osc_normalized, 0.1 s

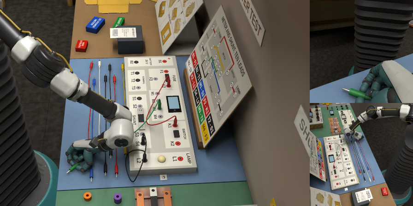R -90 -595 -3, -53 11 -84, 15 99 3, 2, tips 18 34 107, 19 58 108, 7 44 74, -10 40 66, -22 39 59. Base. Camera -711 -1221 1131, 63 34 -69, 50 -87 3

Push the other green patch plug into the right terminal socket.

[0.000, 0.000, 0.000, 0.000, 0.000, 0.000, 1.00, 0.007, 0.026, -0.007, 0.006, -0.024, -0.005, 0.000, 0.000, -0.007, 0.000, 0.000, 0.000, 0.000, 0.000, 0.000, 0.000, 0.000, 0.000]
